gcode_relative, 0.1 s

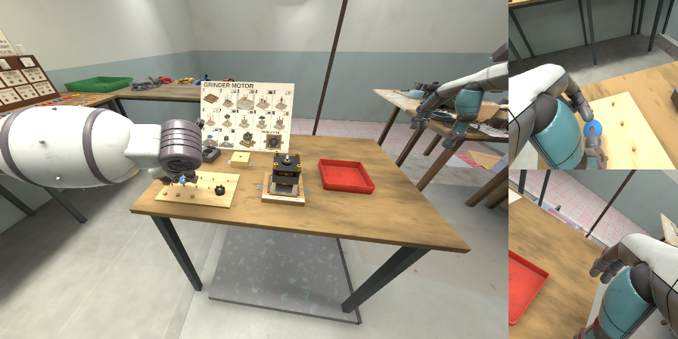R 726 -448 221, -1 0 -100, 100 -5 -1, 90, tips 22 3 153, 34 113 155, 9 113 154. L 666 275 45, 40 -8 -91, -5 -100 6, 10, tips 24 -35 133, 26 -77 135, 9 -55 81. Base. Head 4 38. Camera 264 7 421, 79 6 -61, 7 -100 0

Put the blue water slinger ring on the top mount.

T1 G91 G1 X0.0 Y0.0 Z0.0 A0.0 B0.0 C0.0 S90.2
T2 G91 G1 X1.7 Y-20.4 Z9.7 A0.3 B1.3 C-0.3 S0.0
